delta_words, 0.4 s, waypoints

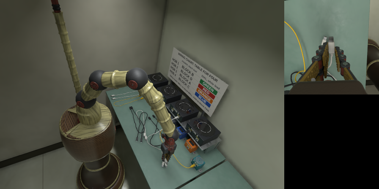R 235 1032 504, 1 100 -5, -93 0 -38, 15. Base. Camera 1164, 4 65 76, 100 -7 0

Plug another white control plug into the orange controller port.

R right 58 away 44 ccw 34 close 15 B500500500
